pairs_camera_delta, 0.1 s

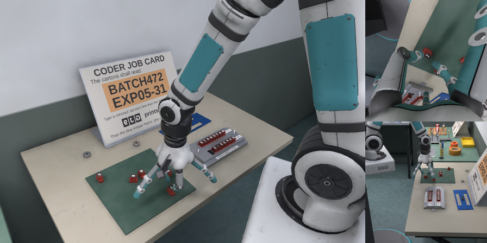R -27 176 745, -5 83 55, -30 -54 79, 91, tips 0 -22 146, 112 -36 129, 13 17 148, -69 95 129, -112 -36 129. Camera 604, 6 -84 -55

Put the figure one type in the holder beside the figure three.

position x=-2 y=+3 z=+0 rotation rx=-0.3 ry=-0.1 rz=+0.3 grip=-1 thumb thumb_x=+0 thumb_y=+0 thumb_z=+0 index index_x=+0 index_y=+0 index_z=+0 middle middle_x=+0 middle_y=+0 middle_z=+0 ring ring_x=+0 ring_y=+0 ring_z=+0 little little_x=+0 little_y=+0 little_z=+0
